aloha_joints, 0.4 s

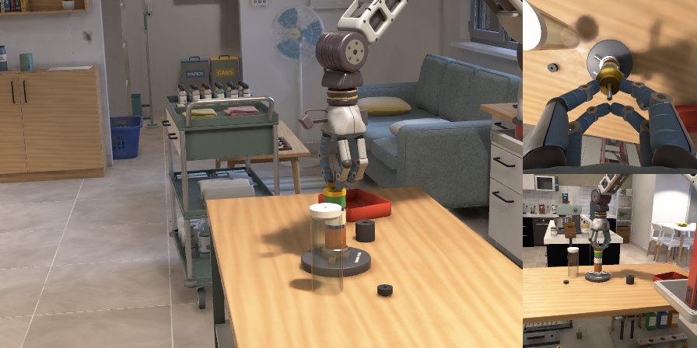R joints -28 46 84 0 50 102, 774 304 177, 0 0 -100, 28 -96 0, 22, tips 19 -19 146, 18 19 146, -18 7 141, -18 -6 141. Torso joints 536. Camera 1114 1885 572, -11 -97 -23, -99 12 -3
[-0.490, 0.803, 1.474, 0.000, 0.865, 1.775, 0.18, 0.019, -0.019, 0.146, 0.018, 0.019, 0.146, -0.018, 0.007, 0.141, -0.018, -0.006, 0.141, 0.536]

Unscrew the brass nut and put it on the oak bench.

[-0.475, 0.805, 1.468, -0.001, 0.871, 1.186, 0.06, 0.019, -0.002, 0.140, 0.018, -0.004, 0.136, -0.018, -0.002, 0.138, -0.018, 0.002, 0.138, 0.536]
